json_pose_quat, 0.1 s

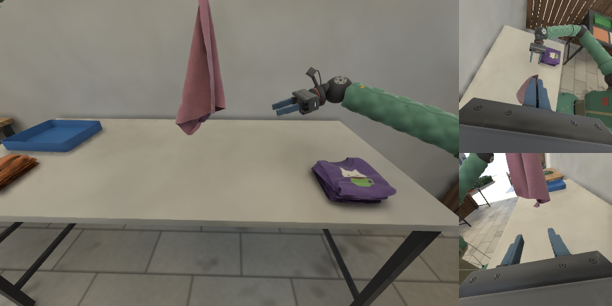R 782 -202 226, -2 95 -30, 100 2 0, 50. L 787 55 559, 1 -71 -71, -100 -2 0, 2. Base. Camera 152 -6 442, 85 -3 -53, -4 -100 0
{"right": {"position": [0.782, -0.202, 0.226], "rotation": [0.422, -0.566, -0.576, -0.412], "gripper": 0.050}, "left": {"position": [0.787, 0.055, 0.559], "rotation": [0.270, 0.658, -0.648, 0.273], "gripper": 0.002}, "base": [0.000, 0.000, 0.000]}

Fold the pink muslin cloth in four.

{"right": {"position": [0.781, -0.203, 0.224]}, "left": {"position": [0.787, 0.055, 0.565], "rotation": [0.269, 0.659, -0.647, 0.273], "gripper": 0.000}}
